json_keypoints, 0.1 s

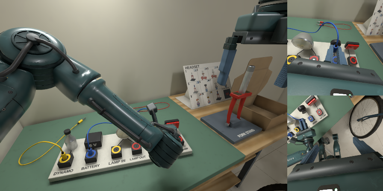R 396 -198 372, 1 0 -100, 0 -100 0, 110. L 497 6 140, 88 12 -46, 14 -99 1, 12. Base. Head 6 27. Camera 121 9 461, 89 9 -45, 10 -100 0
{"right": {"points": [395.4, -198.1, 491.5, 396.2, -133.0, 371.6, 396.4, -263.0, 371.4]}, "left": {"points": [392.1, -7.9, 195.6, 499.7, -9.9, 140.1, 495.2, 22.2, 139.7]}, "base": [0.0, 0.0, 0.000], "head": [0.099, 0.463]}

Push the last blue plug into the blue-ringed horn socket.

{"right": {"points": [395.3, -198.2, 491.6, 396.0, -133.0, 371.8, 396.3, -263.0, 371.5]}, "left": {"points": [386.8, -19.7, 166.5, 494.9, -24.6, 113.6, 493.8, -4.1, 113.6]}}
